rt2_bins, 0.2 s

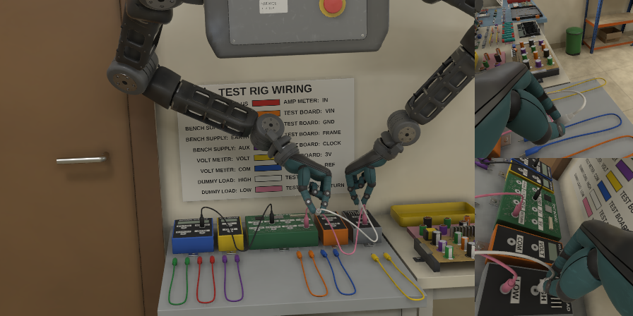R 356 -208 92, 2 1 -100, 41 91 2, 0, tips 15 37 124, 16 53 126, 7 45 64, -10 42 57. L 162 -69 138, -50 0 -86, -1 100 1, 0, tips 15 -35 124, 16 -56 126, 6 -45 62, -10 -43 56. Base. Camera -1296 153 610, 97 -3 -23, -4 -100 -4

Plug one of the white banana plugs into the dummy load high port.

0 128 128 127 128 128 128 255 128 128 128 128 128 128 128 128 128 128 128 128 128 128 128 128 128 128 255 128 128 128 128 128 128 128 128 128 128 128 128 128 128 128
